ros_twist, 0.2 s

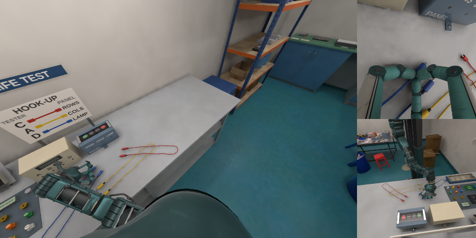R 246 521 12, 57 -6 -82, 32 -90 28, 6, tips 0 -11 136, 8 5 134, -11 6 135. Base. Camera 108 15 682, 66 12 -74, 18 -98 0

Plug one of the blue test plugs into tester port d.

twist: {linear: {x: -0.001, y: 0.006, z: 0.042}, angular: {x: 0.00, y: 0.00, z: 0.13}}
gripper: {position: 0.000}
thumb: {thumb_x: 0.000, thumb_y: 0.000, thumb_z: 0.000}
index: {index_x: 0.000, index_y: 0.000, index_z: 0.000}
middle: {middle_x: 0.000, middle_y: 0.000, middle_z: 0.000}
cmd_vel: {linear: {x: 0.000, y: 0.000}, angular: {z: 0.00}}
